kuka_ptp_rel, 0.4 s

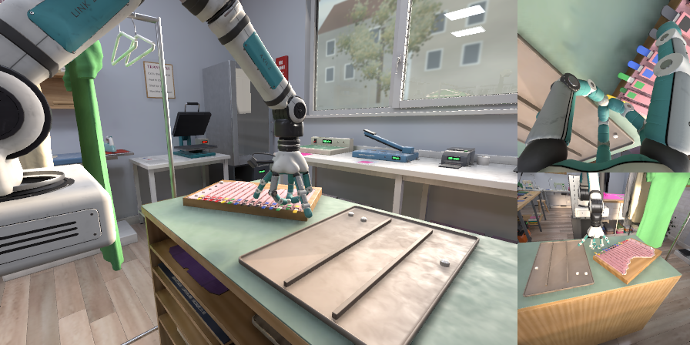R joints 2 35 100 0 45 0, 604 -18 65, -2 0 -100, 100 -3 -2, 13, tips 0 -14 133, 102 -33 138, 9 12 132, -9 12 133, -104 -34 137. Torso joints 706. Base. Camera 108 -492 299, 62 75 -21, 77 -64 -2

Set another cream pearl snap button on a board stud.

PTP_REL {A1 -6.02, A2 0.69, A3 -1.27, A4 0.23, A5 1.42, A6 -10.54}
GRIP(8.9)
